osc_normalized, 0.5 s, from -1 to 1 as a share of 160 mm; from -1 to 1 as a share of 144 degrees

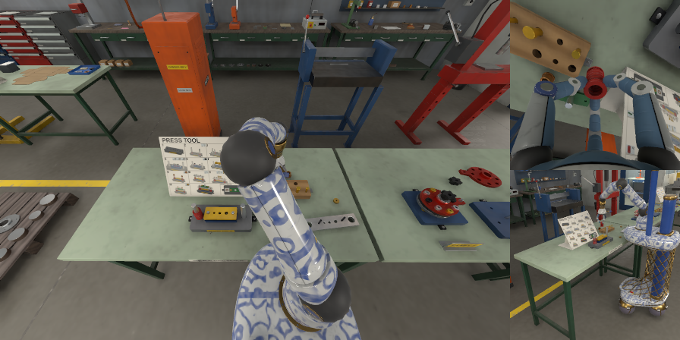R 499 75 987, 1 1 -100, 7 100 1, 29, tips 0 -22 145, 20 11 145, -20 12 145. Base. Head 0 50. Camera 18 151 1603, 65 0 -76, 0 -100 0

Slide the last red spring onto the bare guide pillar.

[-0.646, -0.047, 0.238, 0.000, 0.000, -0.019, 0.80, 0.000, 0.000, 0.000, 0.000, 0.000, 0.000, 0.000, 0.000, 0.000, 0.000, 0.000, 0.000, 0.000, 0.000]
